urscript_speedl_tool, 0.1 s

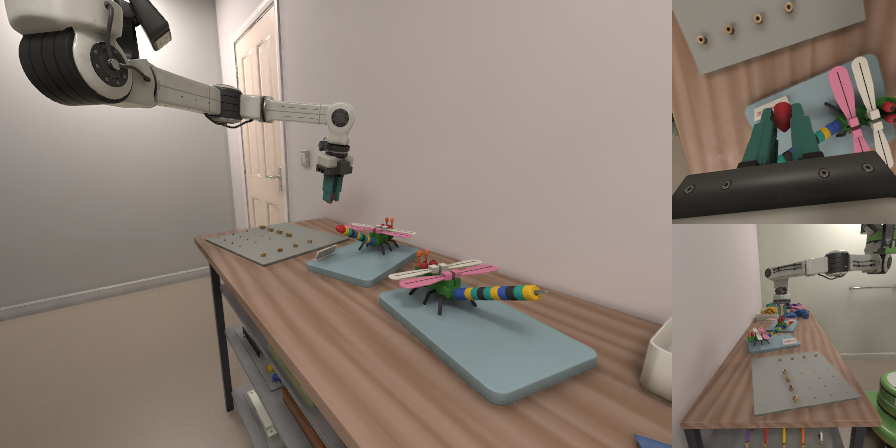R -16 128 893, -14 98 17, 77 0 63, 20. Base. Camera 325, 0 23 97, 100 1 0

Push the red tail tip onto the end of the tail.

speedl(in_tool([-0.006, 0.000, 0.000, 0.00, 0.00, 0.00]), a=5)
rq_move(223)
set_base([-0.033, -0.235, -0.52])
